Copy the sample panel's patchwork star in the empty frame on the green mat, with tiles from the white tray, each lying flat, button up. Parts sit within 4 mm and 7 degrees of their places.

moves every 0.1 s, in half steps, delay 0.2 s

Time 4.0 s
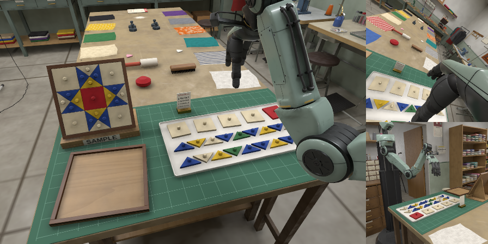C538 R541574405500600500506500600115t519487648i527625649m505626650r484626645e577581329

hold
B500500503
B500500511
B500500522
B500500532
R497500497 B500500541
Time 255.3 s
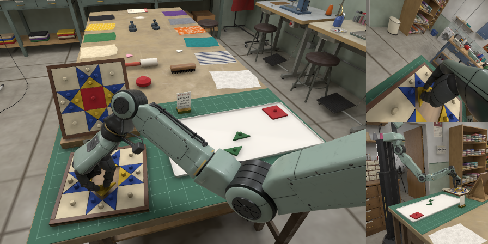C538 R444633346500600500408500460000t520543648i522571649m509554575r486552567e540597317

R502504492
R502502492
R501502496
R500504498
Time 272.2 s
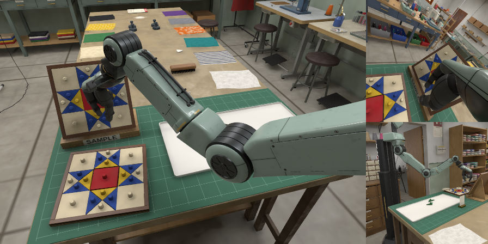C538 R440604391500600500419500558013t520534649i520579650m508553589r486548580e530583330

hold
hold
hold
hold
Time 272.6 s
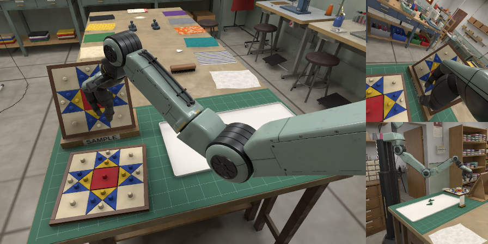C538 R440604391500600500419500558013t520534649i520579650m508553589r486548580e530583330

hold
hold
hold
hold
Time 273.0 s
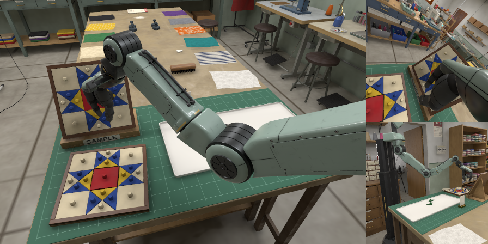C538 R440604391500600500419500558013t520534649i520579650m508553589r486548580e530583330

done
